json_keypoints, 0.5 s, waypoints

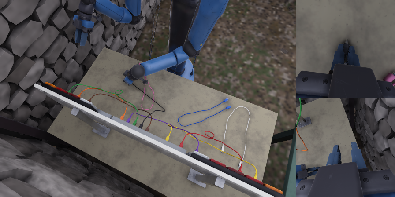R 466 -301 296, 67 0 -74, 0 -100 0, 26. L 416 -85 18, 6 -50 -86, -99 -11 0, 11. Base. Camera 743 393 1042, -27 -26 -93, -59 81 -5
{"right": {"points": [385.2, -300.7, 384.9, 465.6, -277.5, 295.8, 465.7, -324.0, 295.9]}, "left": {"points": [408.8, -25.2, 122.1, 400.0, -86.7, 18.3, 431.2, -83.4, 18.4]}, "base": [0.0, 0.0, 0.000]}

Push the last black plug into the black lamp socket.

{"right": {"points": [385.2, -300.7, 384.9, 465.6, -277.5, 295.8, 465.7, -323.9, 295.9]}, "left": {"points": [407.4, 117.9, 218.5, 428.0, 55.6, 117.5, 446.2, 64.8, 117.6]}}
